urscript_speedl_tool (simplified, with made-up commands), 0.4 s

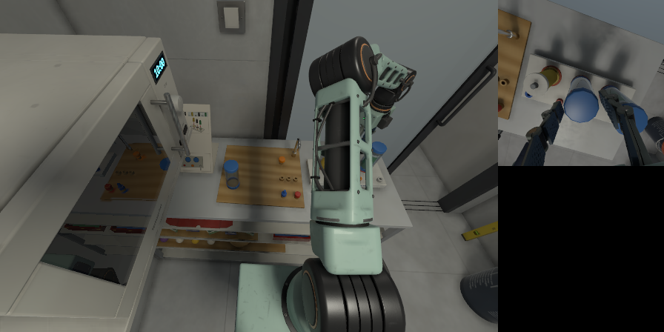R 426 591 554, 1 100 -1, 86 0 52, 68. Base. Camera 760, 0 79 61, 100 0 0

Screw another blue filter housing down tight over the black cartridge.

speedl(in_tool([0.000, 0.001, 0.000, 0.00, 0.01, -1.98]), a=5)
rq_move(129)
set_base([0.000, 0.000, 0.000])
